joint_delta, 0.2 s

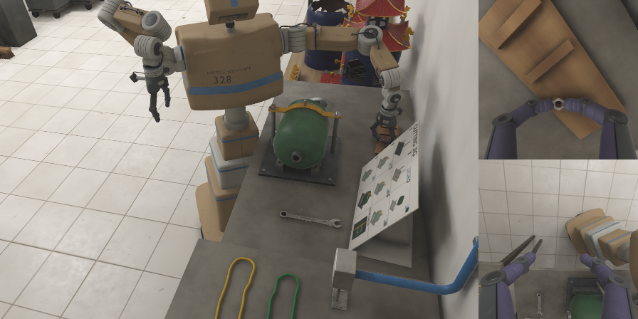R joints 163 30 -139 103 -80 56 -11, 331 -322 334, -3 0 -100, -88 48 3, 69, tips 0 -44 146, 0 43 147. L joints 104 64 -125 75 -67 11 -58, 369 550 9, 0 -1 -100, 94 35 0, 12, tips 0 15 129, 0 -14 130. Torso joints 458. Base. Camera 1491 -300 1066, -74 15 -65, 25 97 -6

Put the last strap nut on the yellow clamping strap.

R500501500501500500500501t500500500i500500500 L532506505510465500497488t500496498i500507497 B500500500
